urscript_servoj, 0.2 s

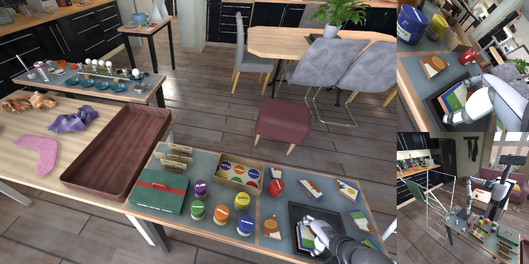R joints 137 77 8 129 39 27 -127, 396 -217 885, 0 0 -100, 91 41 0, 70, tips 13 0 105, 20 82 106, 5 83 105, -8 36 47. Torso joints 827. Base. Camera 124 31 1502, 64 29 -71, 41 -91 0
servoj([2.3925, 1.3362, 0.1410, 2.2464, 0.6846, 0.4659, -2.2174])
rq_move(34)
set_thumb([0.013, 0.000, 0.105])
set_index([0.020, 0.082, 0.106])
set_middle([0.005, 0.083, 0.105])
set_ring([-0.008, 0.036, 0.047])
set_torso([0.827])
set_base([0.000, 0.000, 0.0000])

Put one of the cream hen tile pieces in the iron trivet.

servoj([2.3671, 1.3408, 0.1505, 2.2420, 0.6640, 0.4568, -2.2140])
rq_move(81)
set_thumb([0.013, 0.014, 0.105])
set_index([0.020, 0.077, 0.107])
set_middle([0.005, 0.074, 0.105])
